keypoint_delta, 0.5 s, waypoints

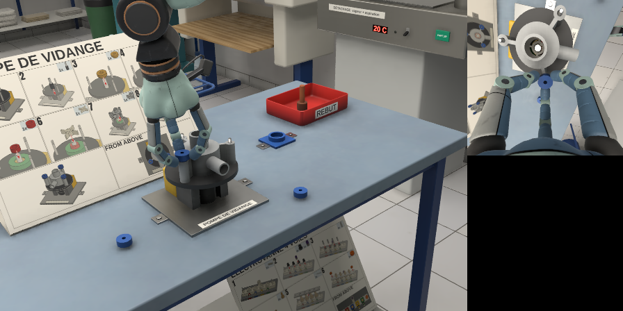R -107 387 811, 9 98 18, 33 14 -93, 23, tips 0 -19 147, 16 9 147, -18 11 147. Base. Camera 514, -2 44 90, 100 5 0

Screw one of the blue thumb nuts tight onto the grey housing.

R499501500533501477471498525t500522488i474486482m528484482
